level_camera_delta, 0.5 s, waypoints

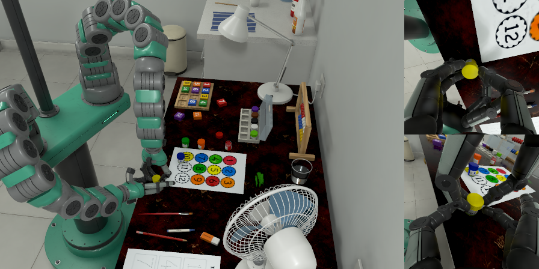R -178 1054 926, 61 38 69, 79 -30 -53, 77, tips 0 -36 144, 12 90 139, -12 26 142. L -169 1039 928, 0 100 0, 91 0 -41, 21, tips 0 19 144, 12 -19 146, -12 -20 146. Camera 1826, 0 67 75, 100 0 0

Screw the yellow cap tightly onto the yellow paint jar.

R500500500500500500499t500504502i500499500m500505505 L500503500500500500485t500471484i500523490m500524490
